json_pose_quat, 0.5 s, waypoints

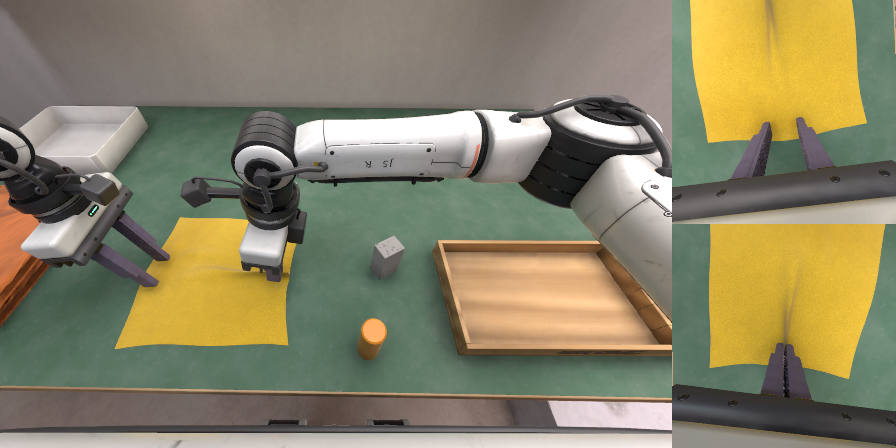R 374 108 15, 1 15 -99, 100 -8 -1, 3. L 381 322 17, 0 -15 -99, -100 1 0, 40. Base. Head 0 52. Camera 145 0 440, 62 0 -78, 0 -100 0
{"right": {"position": [0.374, 0.108, 0.015], "rotation": [0.053, -0.733, -0.676, -0.053], "gripper": 0.003}, "left": {"position": [0.381, 0.322, 0.017], "rotation": [0.054, 0.702, -0.709, 0.054], "gripper": 0.040}, "base": [0.000, 0.000, 0.000], "head": [0.001, 0.901]}

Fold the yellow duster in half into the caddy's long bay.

{"right": {"position": [0.374, 0.108, 0.011], "rotation": [0.053, -0.733, -0.676, -0.052], "gripper": 0.006}, "left": {"position": [0.382, 0.323, 0.012], "rotation": [0.054, 0.703, -0.707, 0.054]}}
